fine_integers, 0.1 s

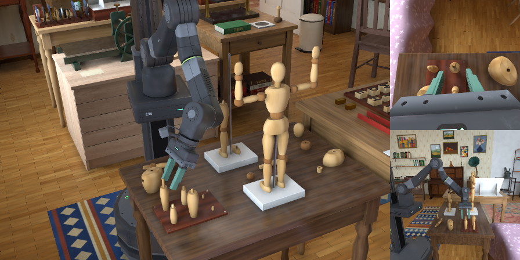R 717 -87 847, 14 -48 -87, -96 -27 0, 48. Base. Camera 1894 -256 1638, -87 19 -46, 24 97 -5
71720,-8671,84654,22013,-16745,5918,4797,0,0,0

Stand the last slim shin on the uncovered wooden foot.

71919,-9045,83794,21927,-16826,5886,4797,2,-16,-1
